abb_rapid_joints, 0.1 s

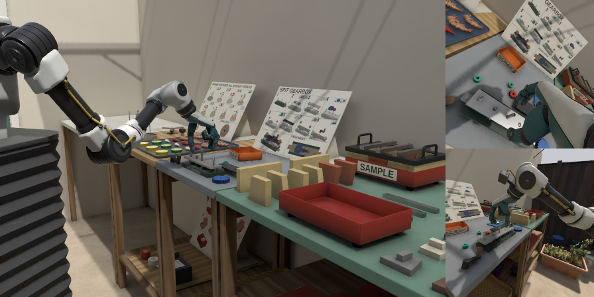R joints 30 12 89 -9 -87 32, 561 -371 86, 0 0 -100, 80 -60 0, 57, tips 15 11 125, 24 82 125, 6 82 125, -10 40 66, -21 39 59. Torso joints 377. Base. Camera -784 -1014 386, 90 38 -20, 38 -92 -1
MoveAbsJ [29.7,12.4,88.9,-9.0,-86.6,32.0], vmax, fine, tool0;
g_MoveTo 56.6;
Set_thumb [14.9,10.6,124.5];
Set_index [24.2,82.3,125.5];
Set_middle [6.3,82.1,125.2];
Set_ring [-9.8,40.5,66.1];
Set_little [-21.3,39.0,58.9];
Set_torso [377.1];
Set_base [0.0,0.0,0.0];

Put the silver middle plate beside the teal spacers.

MoveAbsJ [27.1,12.0,86.1,-9.0,-80.9,33.2], vmax, fine, tool0;
g_MoveTo 56.7;
Set_thumb [14.9,10.5,124.5];
Set_index [24.3,81.4,125.4];
Set_ring [-9.8,40.3,65.5];
Set_little [-21.0,39.1,58.8];
Set_base [0.1,-0.1,0.0];
